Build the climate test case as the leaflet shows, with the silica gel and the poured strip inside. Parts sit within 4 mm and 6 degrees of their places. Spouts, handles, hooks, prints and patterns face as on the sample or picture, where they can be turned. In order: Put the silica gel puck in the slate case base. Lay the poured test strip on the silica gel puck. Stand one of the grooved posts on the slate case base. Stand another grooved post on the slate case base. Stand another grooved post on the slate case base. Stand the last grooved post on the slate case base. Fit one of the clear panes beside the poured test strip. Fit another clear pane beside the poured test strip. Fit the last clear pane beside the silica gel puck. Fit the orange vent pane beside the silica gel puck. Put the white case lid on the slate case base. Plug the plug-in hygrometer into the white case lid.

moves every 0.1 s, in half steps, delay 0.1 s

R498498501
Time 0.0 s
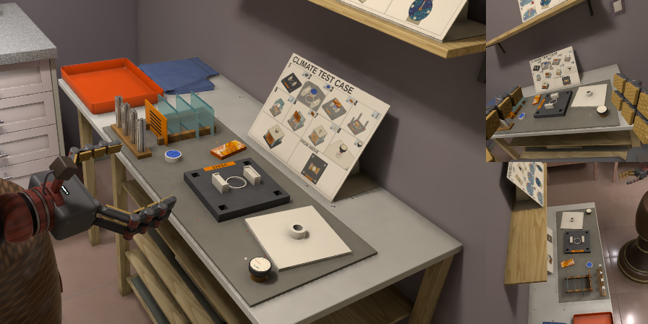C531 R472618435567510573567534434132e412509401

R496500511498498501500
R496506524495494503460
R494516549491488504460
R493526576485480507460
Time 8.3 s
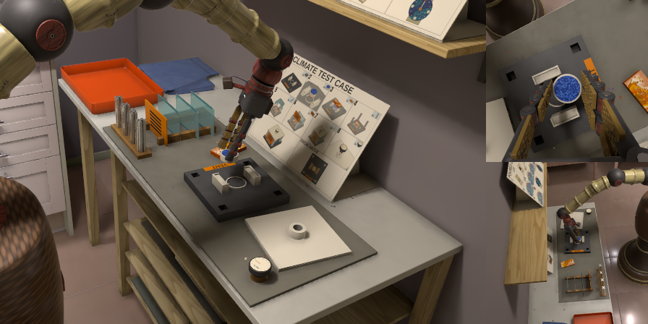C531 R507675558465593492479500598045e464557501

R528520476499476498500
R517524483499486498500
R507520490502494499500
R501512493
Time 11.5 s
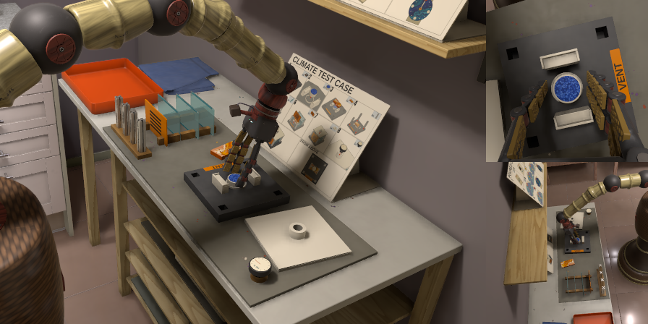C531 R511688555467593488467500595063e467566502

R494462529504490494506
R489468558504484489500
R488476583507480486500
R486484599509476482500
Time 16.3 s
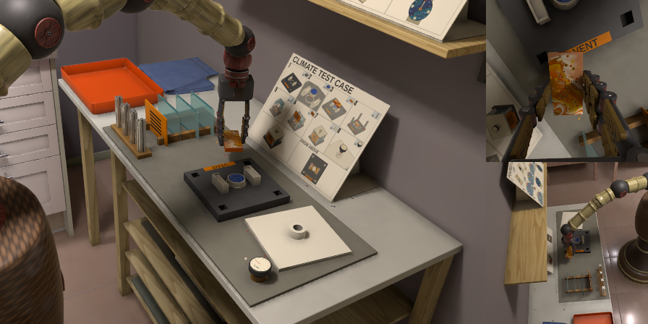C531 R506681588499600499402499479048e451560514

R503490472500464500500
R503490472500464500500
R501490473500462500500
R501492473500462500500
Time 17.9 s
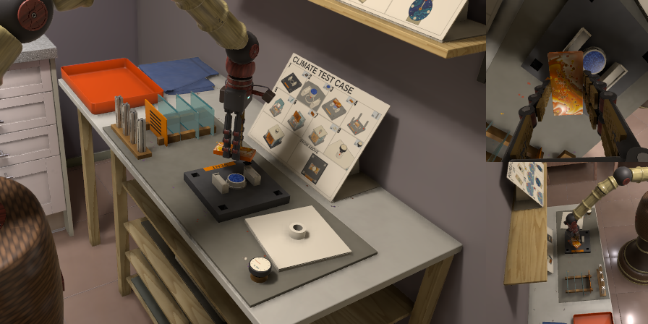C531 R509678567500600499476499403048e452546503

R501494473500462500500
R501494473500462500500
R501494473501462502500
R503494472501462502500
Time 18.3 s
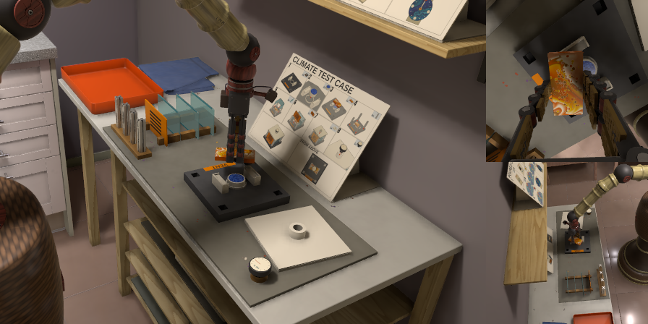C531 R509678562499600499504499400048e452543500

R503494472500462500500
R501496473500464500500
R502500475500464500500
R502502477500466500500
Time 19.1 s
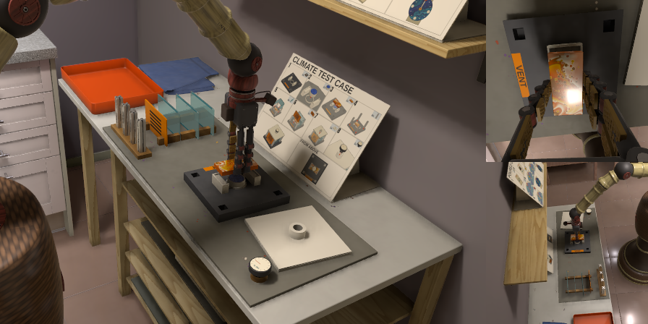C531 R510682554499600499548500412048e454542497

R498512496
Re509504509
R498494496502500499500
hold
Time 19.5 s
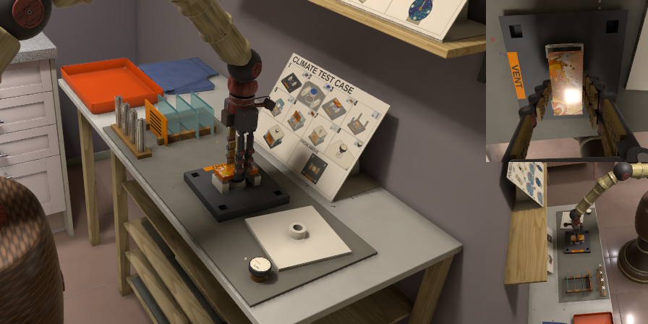C531 R510684554500600500549500413048e455543497

hold
R503500501
R504504503
R503506501
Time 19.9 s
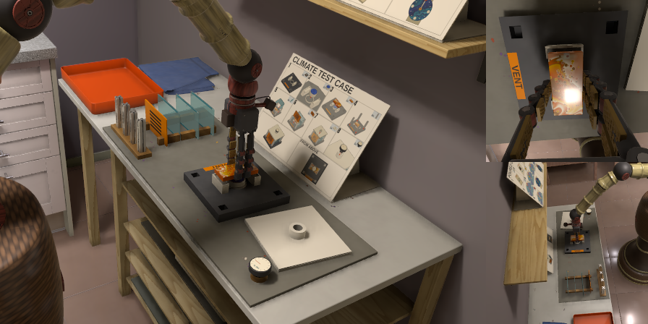C531 R511684554499600500549500413048e455544498

R500506500
R499506498
R498506496
R498502496
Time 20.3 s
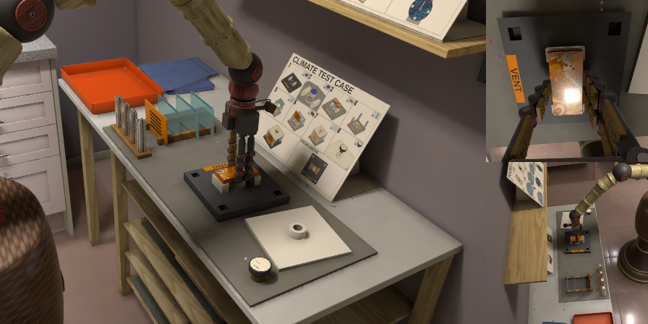C531 R511687554500600500549500413048e456545498

hold
hold
R499496498502498499517
hold
R498496496500500500500
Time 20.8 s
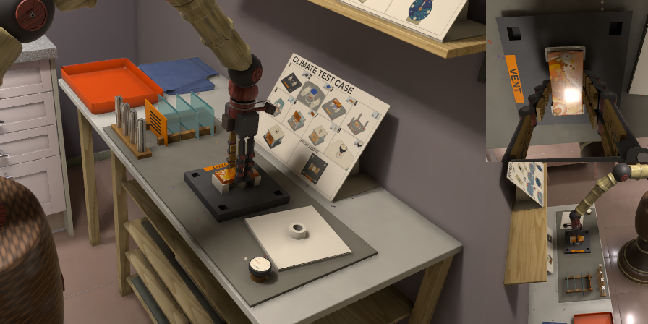C531 R511687554500600500550500413048e456545498

hold
hold
hold
hold
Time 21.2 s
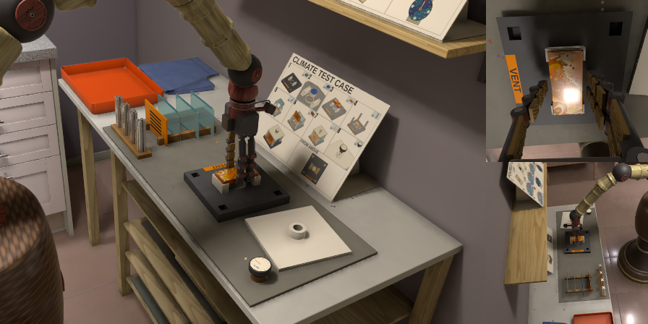C531 R511687554500600500549500413065e456545498

hold
R499484498
R496470500
R482456508502500495500
R462452518507500490474
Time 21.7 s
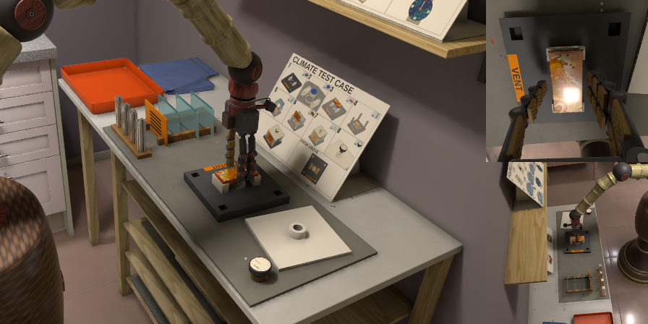C531 R510683555500600500549500413065e453541498

R437452531508498485500
R421454543511498482500
R413460549512498479500
R411466550514498478500
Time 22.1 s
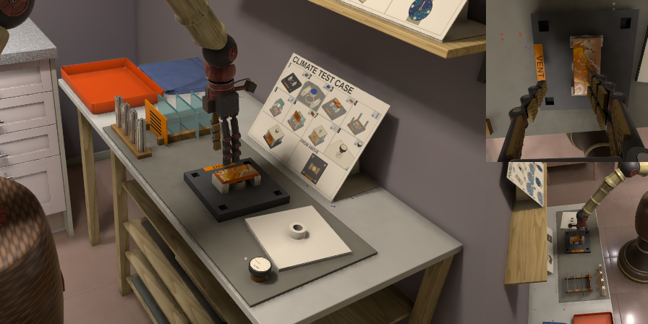C531 R497674563512599507550500413062e439530498

R409470551514498478500
R409470551514498478500
R406472550514498478500
R406476550515498480500
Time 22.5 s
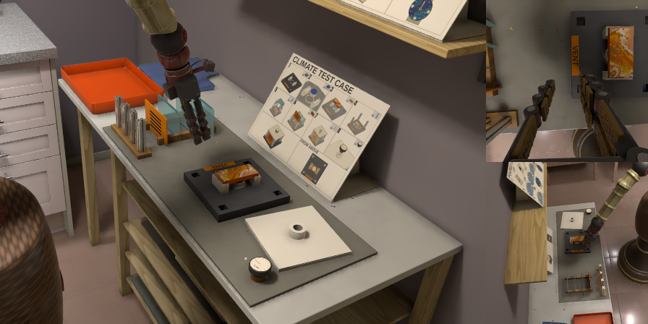C531 R478668574529594517552499414039e422524499

R407478552515498480500
R409478551514500478500
R410482548514500478500
R414488547515498480500
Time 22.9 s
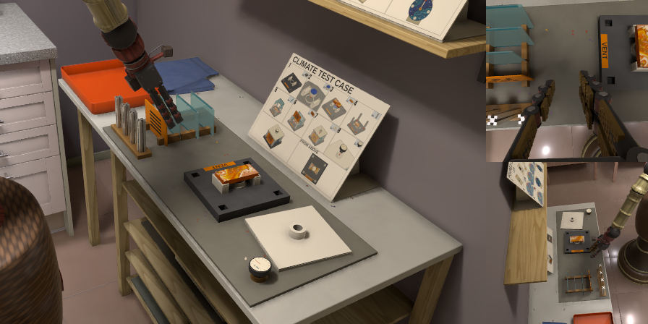C531 R460665584542588525552499415039e410525499

R426496541512498483500
R442504531509498487500
R465510519507500492500
R481514507505500496500
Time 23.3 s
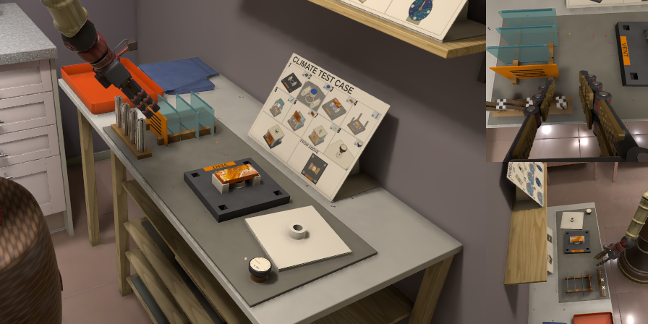C531 R443665594553578533553499415039e397532501

R494506501
R496500497
hold
hold
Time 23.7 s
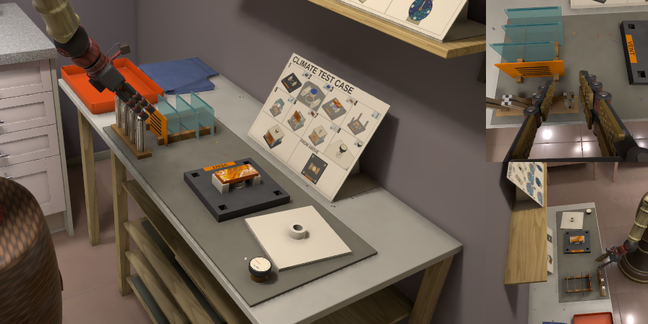C531 R442667594554577533553499415039e396534501

R498498496500496500500
R497502495500492500500
R498518492501488502500
R497538493501488502500
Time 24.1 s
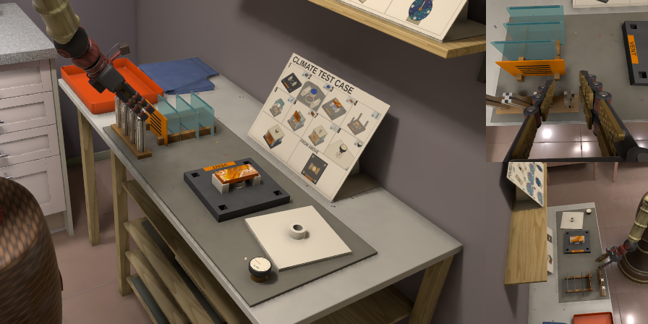C531 R442668594553577535556499417039e397534500

R497554495
R498558496
R498548496
R498532496502500499470
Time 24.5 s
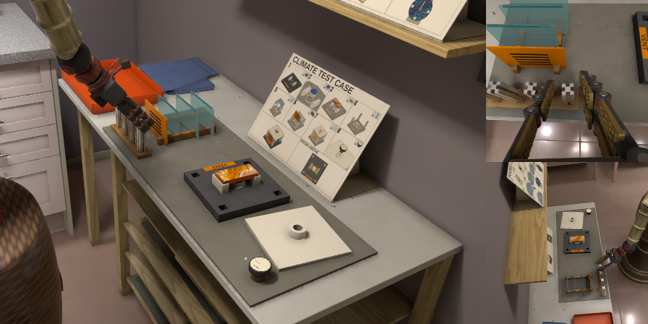C531 R442680594551578537560500420039e398543504

R500512496
R499502494
hold
hold
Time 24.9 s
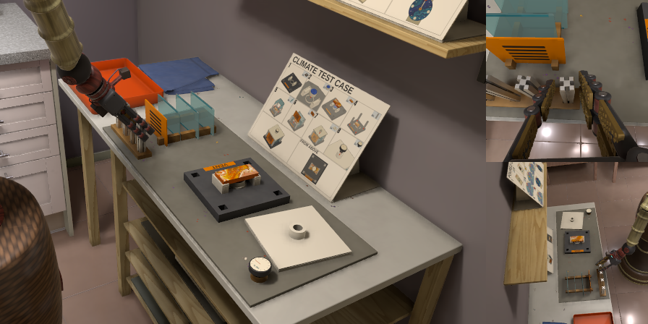C531 R442683593551577538560500420033e398545504

hold
hold
hold
R499478498
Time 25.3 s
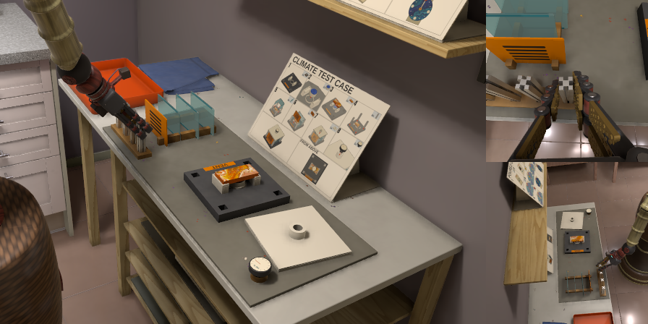C531 R442683593551577538560500420018e398545504

R501460497
R510442493
R522436485
R545436474500502500500
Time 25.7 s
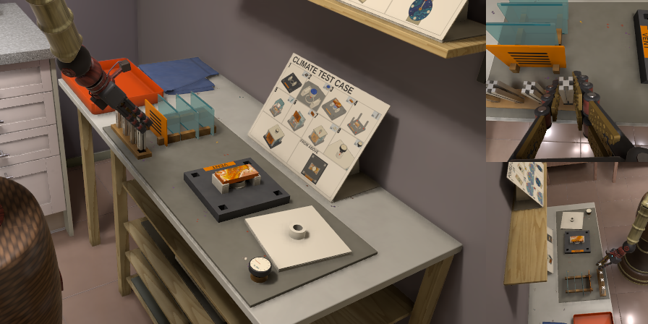C531 R443675593551577538560500420018e399537500

R569444463
R585456456500504500500
R594464452
R595474449499506498500
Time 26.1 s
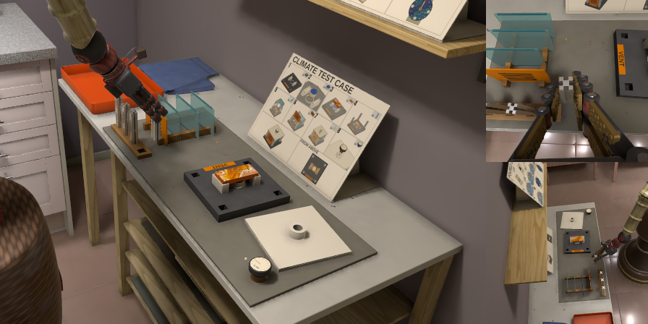C531 R458665586551578537558501419018e406530492

R595480449499506498500
R595482449
R597484448500504500500
R599486447500506500500
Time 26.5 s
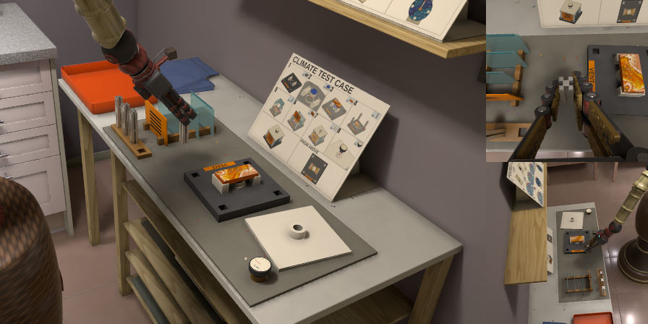C531 R476661577552578536556501417018e413528488

R598488450
R598490450501504497500
R597492448501506497500
R597496448
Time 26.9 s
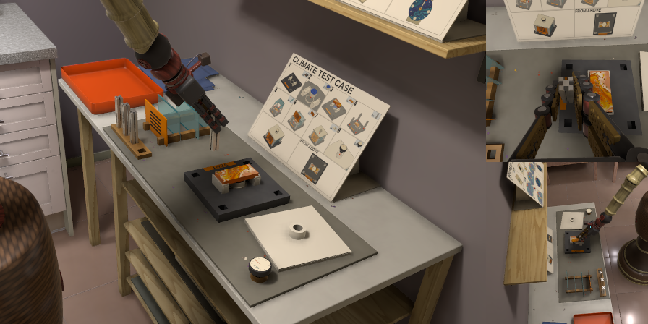C531 R500660565553577535554501416018e424528482

R597500448500504500500
R598504450500506500500
R595512449
R590524452501504497500
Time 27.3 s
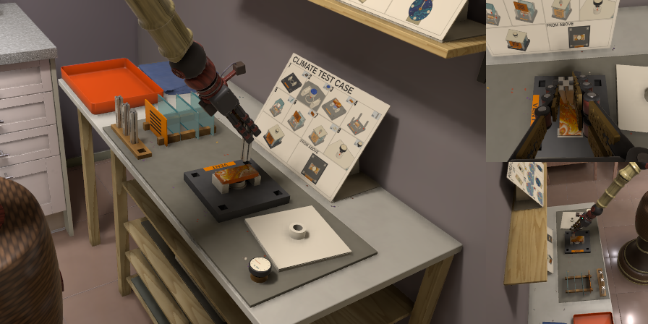C531 R521661555554578533551501414018e436530479

R579534457501504497500
R557542467
R538544478499502498500
R518538487
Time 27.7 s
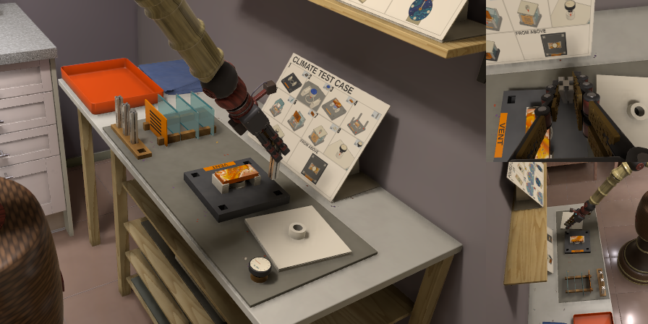C531 R537669547554578532549501413018e444540478

R504526494
R496510497502502499500
hold
hold
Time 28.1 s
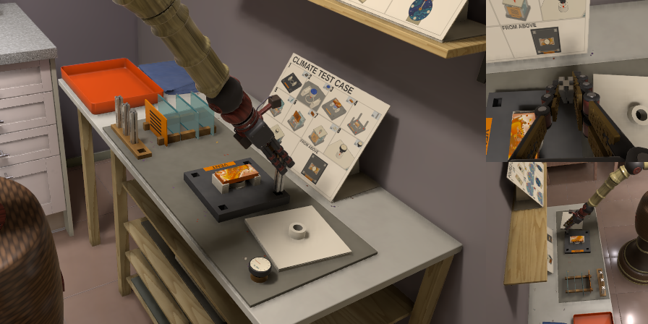C531 R538675546555577531548501412018e444545477

hold
R501500497500498500500
R501504497502496499500
R500506496502496499500
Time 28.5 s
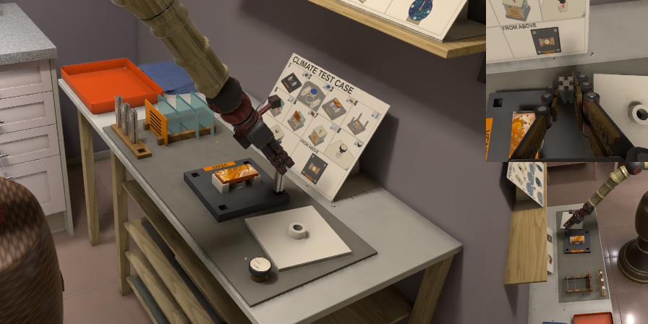C531 R539675546555577532549501413018e444546477

R498508496
R499508498
R499508498
hold
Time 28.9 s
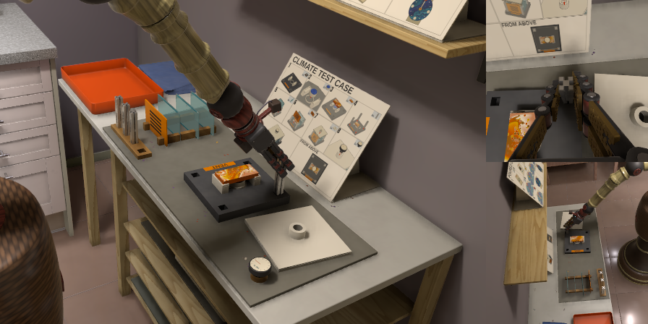C531 R539678546555577533550501413018e444548477

R498498496
hold
hold
R498504496
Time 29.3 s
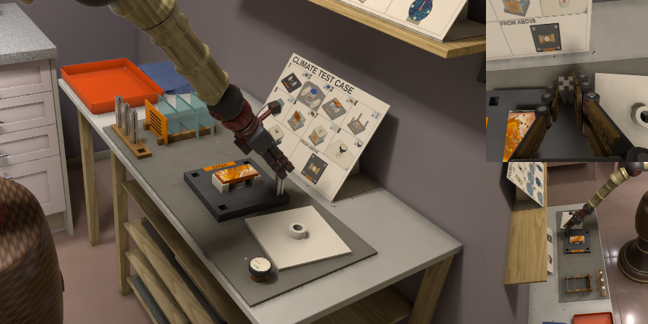C531 R539678546555577533550501413018e444549476

R496512497
R496516497
R499510498500500500521
R499504498
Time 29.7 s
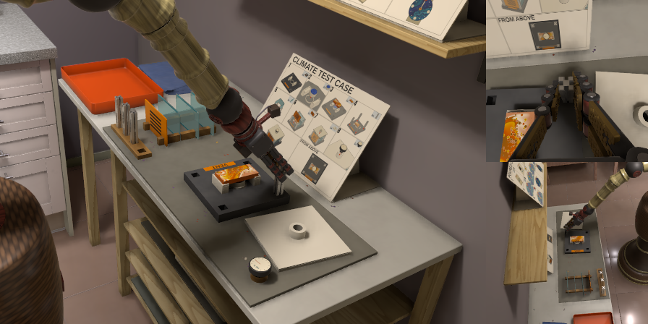C531 R538681546555577533550501413018e444552477

hold
hold
hold
hold
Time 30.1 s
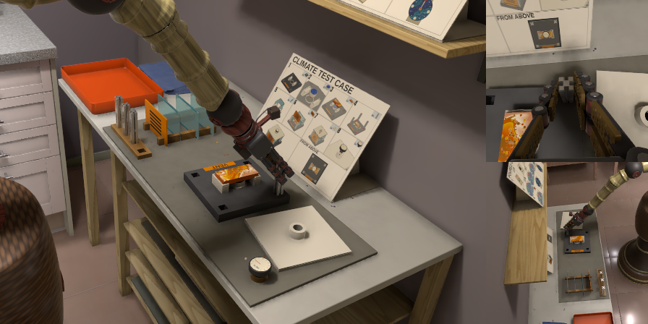C531 R538682547555577533550501413031e444552477

hold
hold
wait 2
R498482496
R496462497
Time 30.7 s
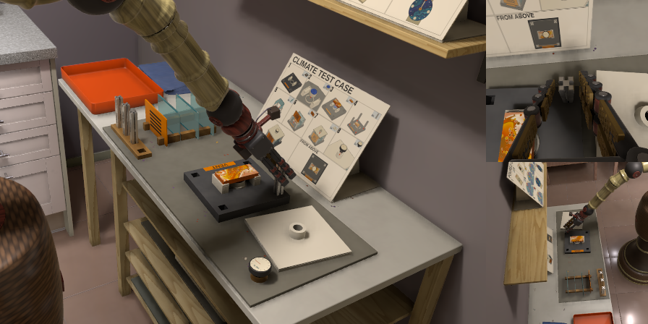C531 R538682546555577533550501413039e444551477

R496434500
R489414501
R483400506
R472404511
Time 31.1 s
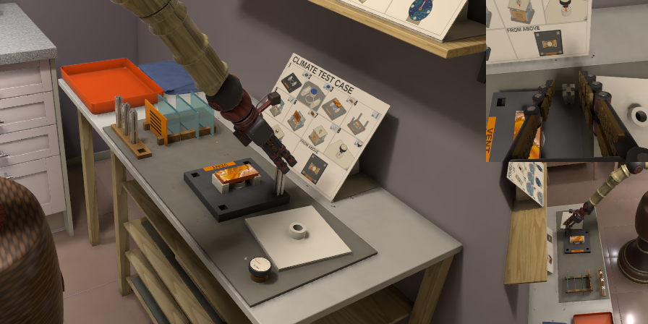C531 R537667547555577533550501413039e442536476

R460424519
R449448524
R437474531
R427490538500498500500
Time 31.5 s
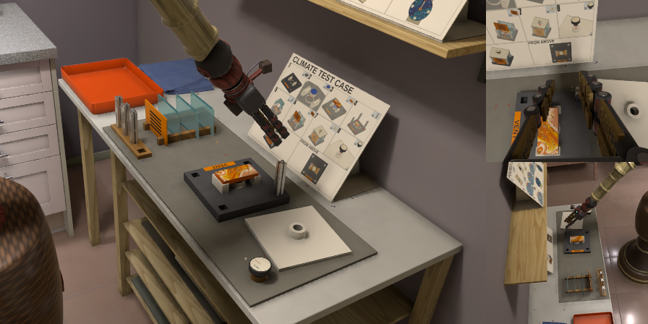C531 R530654551555577533550501413039e438525477

R415500544
R408500549
R404504549
R405504551500498500500
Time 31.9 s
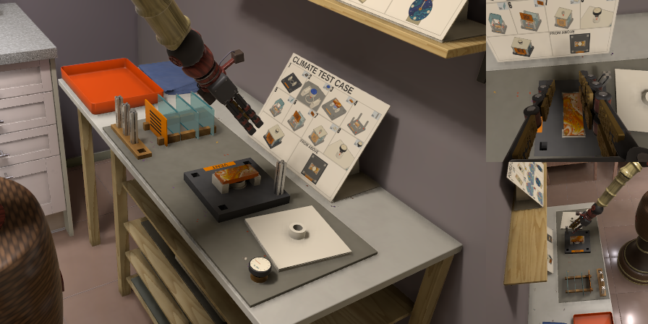C531 R510653563555577533550501414039e426524482

R404506549
R405504551
R405506551
R405506551501498502500
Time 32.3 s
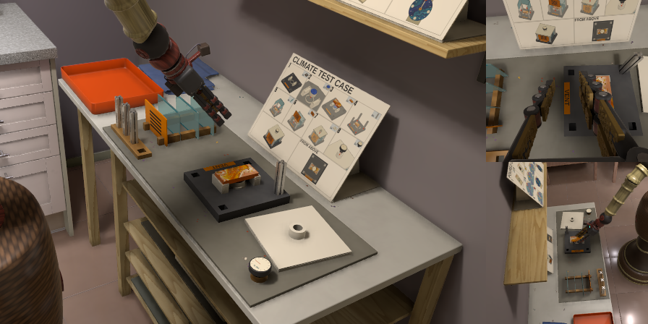C531 R490655574555577533551500414039e417524489

R404506549
R405504551500498500500
R405506551
R405508551
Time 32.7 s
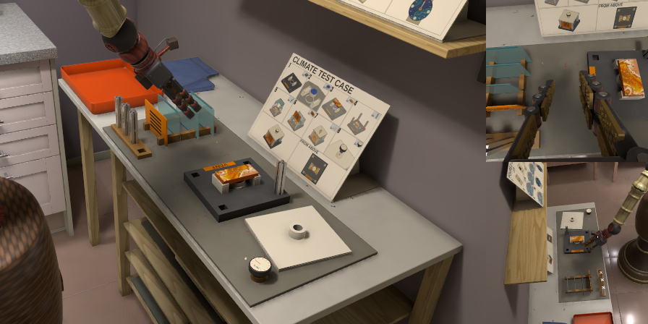C531 R470657585555577533552500414039e408526496

R404510549501498502500
R406510550
R410512548
R415516544500498500500
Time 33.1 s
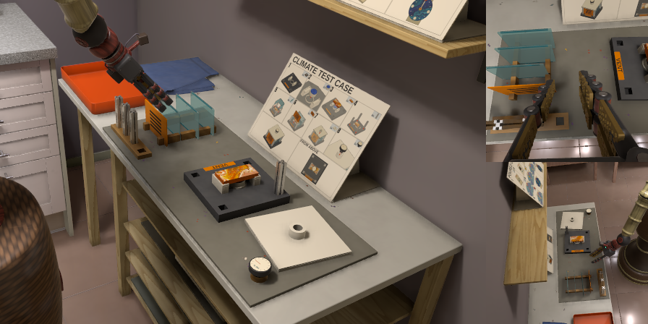C531 R450660597555577533552500415039e399529503

R427516538
R443518529
R464516517503498501500
R481514507
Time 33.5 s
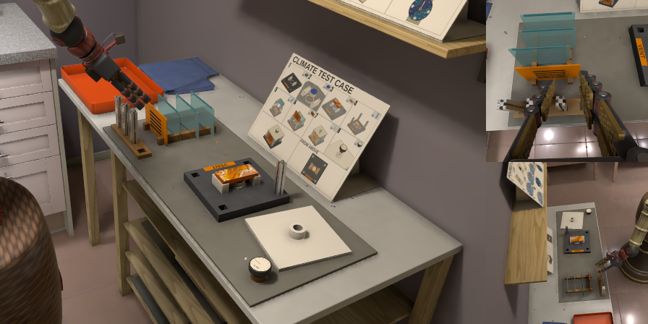C531 R436664604555577533552499415039e394533508

R494508501
R497500499
hold
hold
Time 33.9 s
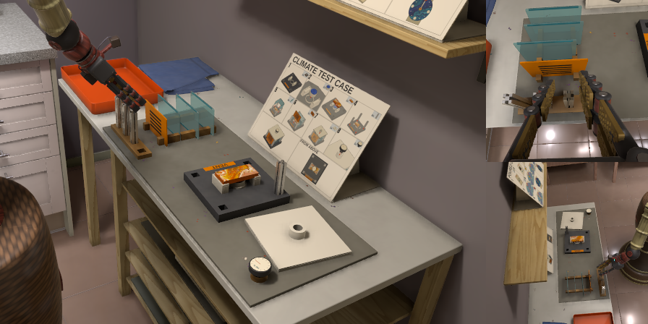C531 R434667606554577534553500415039e393535510

R500498496500504500500
R500502496500508500500
R499518498500510500500
R501538497500510500500
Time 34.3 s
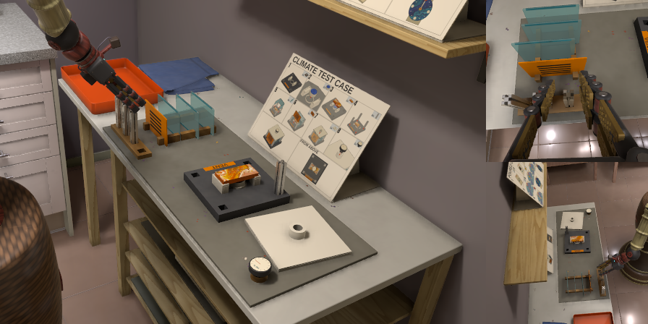C531 R434668605556577532549500413039e392537512

R500554496500508500500
R500558496
R498548496
R498532496
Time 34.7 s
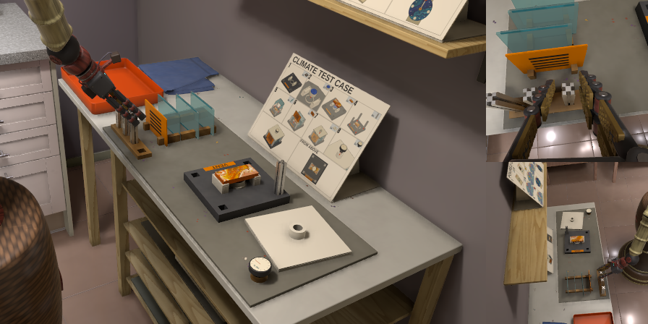C531 R434681605557577529546500411039e392546517

R498512496
hold
hold
R501498497500500500471
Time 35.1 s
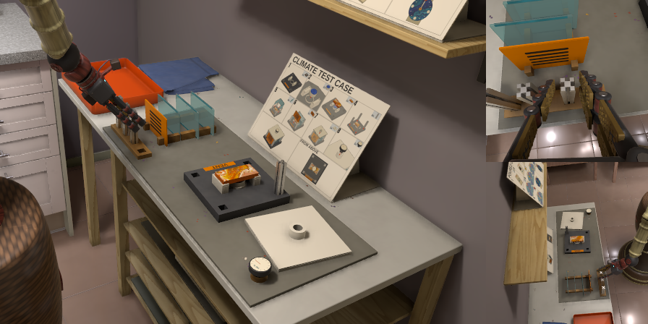C531 R434683605557577529546500411039e392547517

hold
R499498498
hold
hold
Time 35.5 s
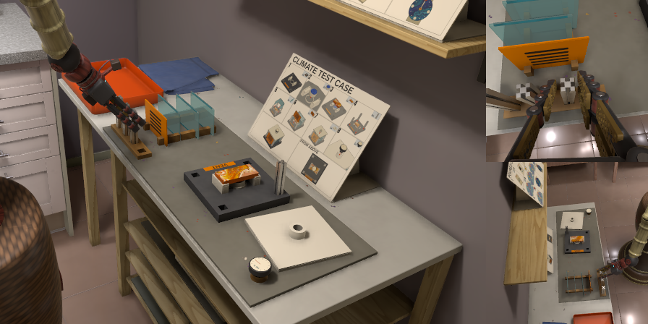C531 R434683605557577529546500411026e392548517

hold
hold
hold
hold
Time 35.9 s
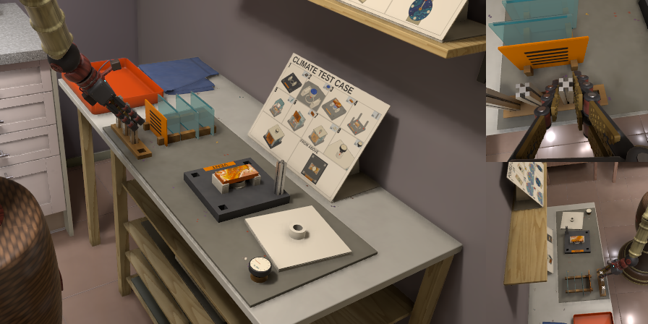C531 R434683605557577529546500411018e392548517

hold
hold
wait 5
R499478498
R501462497
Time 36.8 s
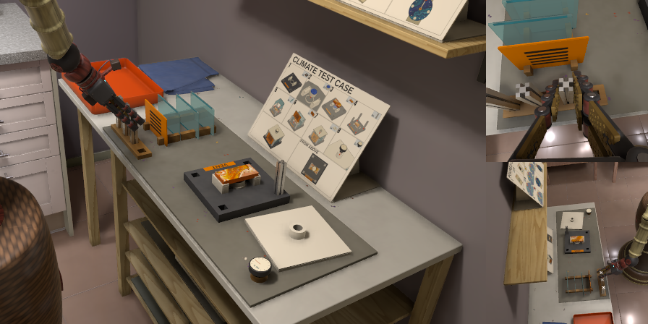C531 R434683605557577529546499411018e392547517

R508452494
R524456489
R551466481500498500500
R575476476
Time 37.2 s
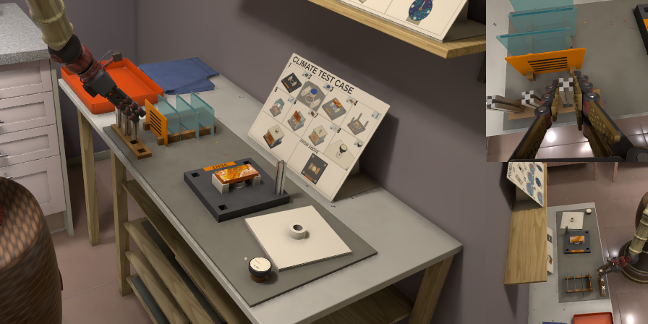C531 R438675604557577530546500411018e395541513

R593484472
R600488469
R602488468
R602486468502498499500
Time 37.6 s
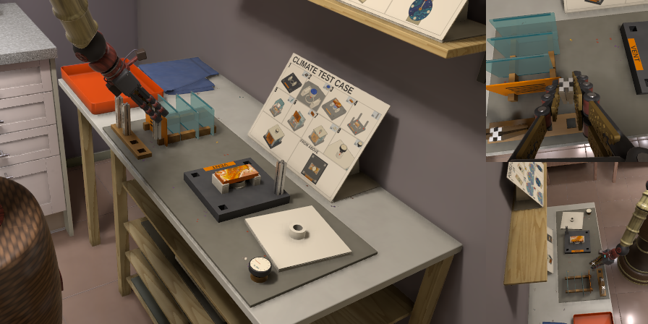C531 R458672599556577530547500412018e406538509

R602488468
R601490466
R602488468
R603490470
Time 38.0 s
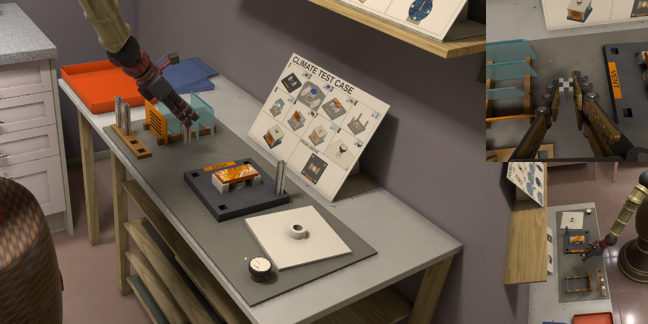C531 R480671593555577531548501412018e418538505

R602492468500498500500
R601496466
R599498467
R592500470501500497500
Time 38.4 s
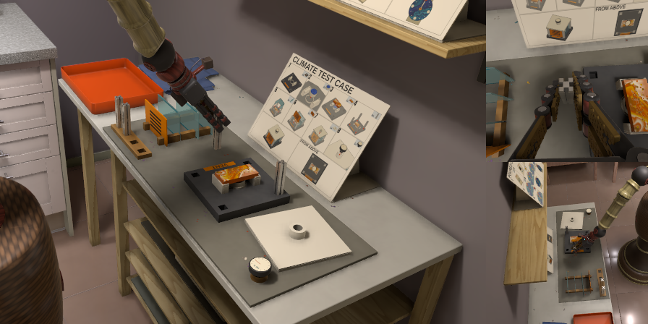C531 R502670587555577532549501413018e430539501

R577506475
R560510481
R536514488
R518512492
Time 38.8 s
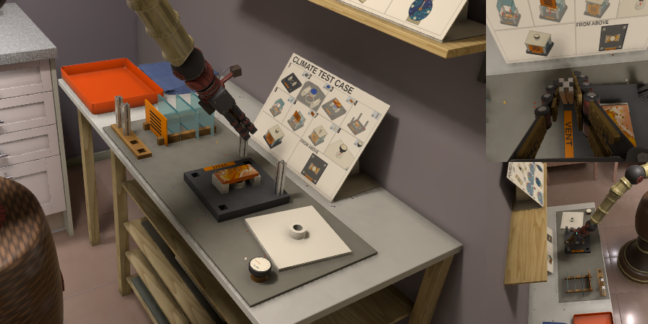C531 R517673582555577532549501413018e437543500

R506506493500498500500
hold
hold
hold
